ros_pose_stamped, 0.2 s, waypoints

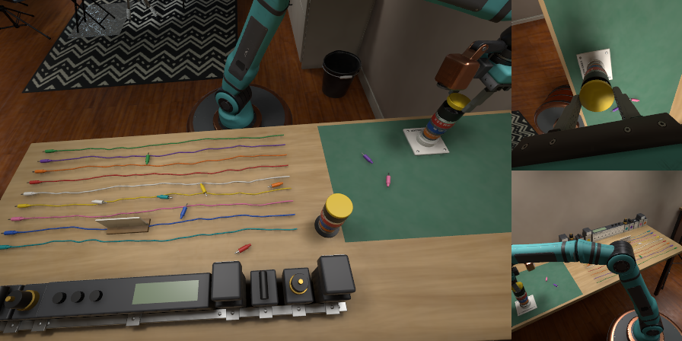R 446 685 945, 1 -10 -99, 99 12 0, 58. Base. Camera 961 160 1432, -52 -5 -85, -2 100 -5
pose: {position: {x: 0.4456, y: 0.6852, z: 0.9450}, orientation: {x: 0.663, y: 0.747, z: -0.036, w: 0.037}}
gripper: {position: 0.0579}
base: {forward: 0.0000, left: 0.0000, turn_left: 0.000}

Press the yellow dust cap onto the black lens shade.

pose: {position: {x: 0.4457, y: 0.6856, z: 0.9398}, orientation: {x: 0.663, y: 0.747, z: -0.036, w: 0.037}}
gripper: {position: 0.0508}
base: {forward: -0.0001, left: -0.0001, turn_left: 0.000}
